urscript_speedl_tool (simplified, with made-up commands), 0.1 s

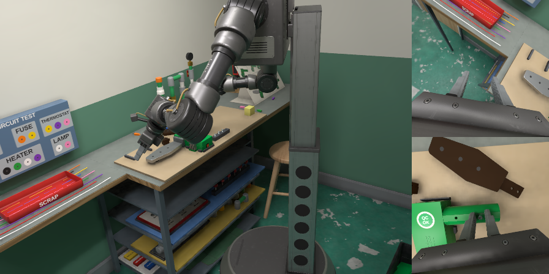R -90 719 1780, -17 97 14, 49 -4 87, 21. L -299 611 1243, -56 82 15, 26 0 97, 50. Base. Camera 797, -3 41 91, 100 8 0

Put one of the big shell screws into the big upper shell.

right: speedl(in_tool([-0.007, 0.007, -0.014, 0.00, 0.00, 0.00]), a=5)
right: rq_move(205)
left: speedl(in_tool([0.000, 0.000, 0.000, 0.00, 0.00, 0.00]), a=5)
left: rq_move(139)
set_base([0.000, 0.000, 0.00])
